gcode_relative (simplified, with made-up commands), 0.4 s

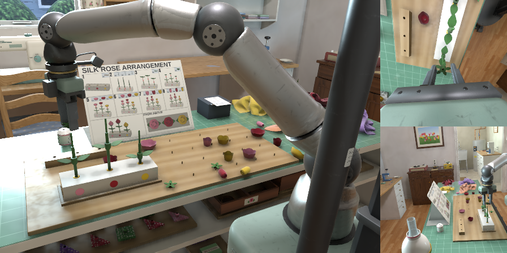R 422 498 220, 0 0 -100, -95 -31 0, 36. Camera -359 564 526, 82 -43 -39, -45 -89 3

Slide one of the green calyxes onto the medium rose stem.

G91 G1 X-0.4 Y-0.6 Z-11.1 A0.0 B0.0 C1.0 S33.4
